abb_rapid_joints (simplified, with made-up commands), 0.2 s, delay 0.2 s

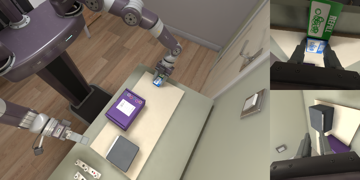R joints 23 24 70 91 -35 -61 -93, 458 -231 185, 81 21 -54, -53 -13 -84, 24. L joints 20 102 -6 40 -152 -60 47, 545 269 29, -5 -45 -89, 100 -10 0, 47. Torso joints 856. Base. Camera 681 -163 777, -27 36 -89, 83 55 -3
T_ROB_R: MoveAbsJ [22.6,23.6,69.8,91.4,-35.3,-61.0,-92.8], v10, fine, tool0;
T_ROB_R: g_MoveTo 23.8;
T_ROB_L: MoveAbsJ [20.1,101.5,-6.1,39.9,-151.9,-60.2,46.9], v10, fine, tool0;
T_ROB_L: g_MoveTo 47.0;
Set_torso [855.7];
Set_base [0.0,0.0,0.0];

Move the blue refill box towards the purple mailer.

T_ROB_L: MoveAbsJ [20.1,100.8,-5.7,40.9,-151.6,-59.3,46.2], v20, fine, tool0;
T_ROB_L: g_MoveTo 44.0;
Set_base [0.1,0.0,0.0];
